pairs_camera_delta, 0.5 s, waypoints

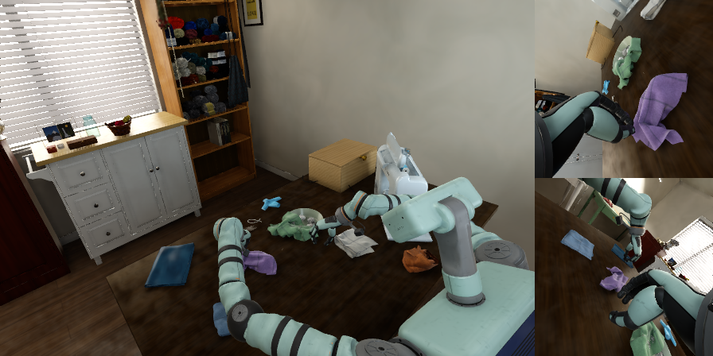R 186 223 1026, -11 86 50, -97 -20 12, 23, tips 12 21 104, 18 57 105, 4 57 105. L -96 263 1088, -19 78 59, -49 45 -75, 0, tips 13 -34 104, 18 -43 104, 3 -42 103. Base. Camera 845, -8 -88 -47

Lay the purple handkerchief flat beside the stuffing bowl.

R: position x=+19 y=-7 z=-2 rotation rx=+6.0 ry=+6.8 rz=+5.0 grip=+1 thumb thumb_x=+0 thumb_y=+0 thumb_z=+0 index index_x=+0 index_y=+0 index_z=+0 | L: position x=+32 y=-152 z=-112 rotation rx=+3.2 ry=-9.3 rz=-17.1 thumb thumb_x=+0 thumb_y=-1 thumb_z=+0 index index_x=+0 index_y=+1 index_z=-1 middle middle_x=+0 middle_y=+0 middle_z=+0 | base forward=+0 left=+0 turn_left=+0.0
